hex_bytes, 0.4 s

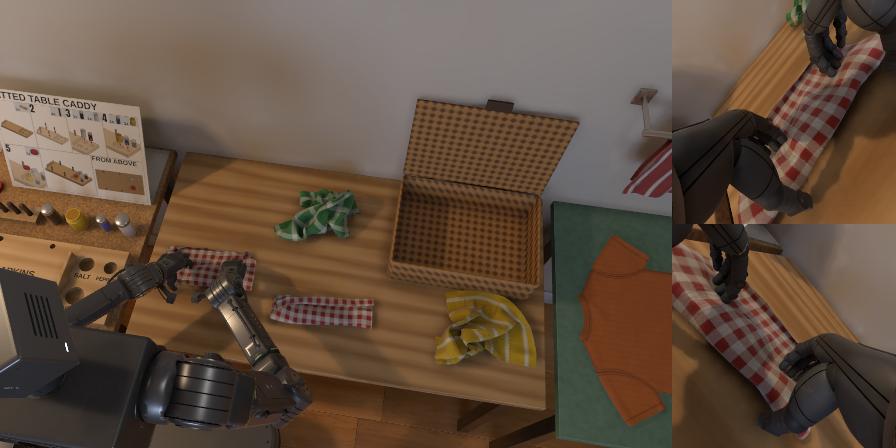R -270 1404 539, 0 100 0, -6 0 100, 51, tips 13 8 104, 18 71 105, 3 71 105, -11 72 103, -22 70 93. L -408 1404 553, 0 100 0, -41 0 -91, 59, tips 13 -3 104, 18 -75 105, 3 -75 106, -10 -75 102, -23 -77 91. Base. Camera 1420, 1 89 45, 100 -1 0

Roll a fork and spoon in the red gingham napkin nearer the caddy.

8017FF80B80080080062A7FF8228008007DD8008007EB8008007E88007FC7EF80580080080080080080047B7FF7E18008008188007FF81780180081D8007FF820806800800800
